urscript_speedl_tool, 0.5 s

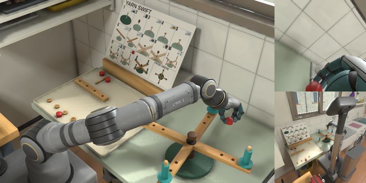R 307 775 857, 12 99 3, 93 -13 33, 19, tips 12 23 104, 18 55 105, 3 54 105. Base. Camera 991, 0 61 79, 100 0 0

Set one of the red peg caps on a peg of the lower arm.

speedl(in_tool([-0.166, 0.039, 0.016, 0.00, -0.02, 0.17]), a=5)
rq_move(242)
set_thumb([0.000, 0.000, 0.000])
set_index([0.000, 0.000, 0.000])
set_middle([0.000, 0.000, 0.000])
set_base([0.000, 0.000, 0.000])
